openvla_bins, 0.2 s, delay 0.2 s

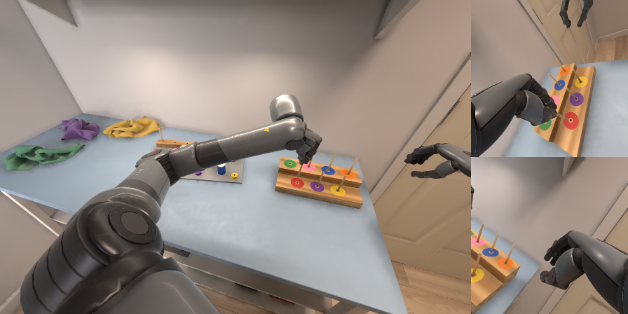R 526 28 540, -18 37 91, 7 -92 38, 23, tips 17 27 123, 25 66 125, 6 66 125, -14 67 121. L 227 8 611, 3 76 65, -85 36 -38, 0, tips 17 -39 123, 24 -51 125, 6 -52 125, -13 -40 64. Base. Head 41 40. Camera 548, 0 -77 -64

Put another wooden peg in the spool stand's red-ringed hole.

128 128 128 128 128 128 60 128 128 128 128 128 128 128 128 128 128 128 128 128 130 129 128 128 128 0 128 128 128 128 128 128 128 128 128 128 128 128 128 128 128 128 128
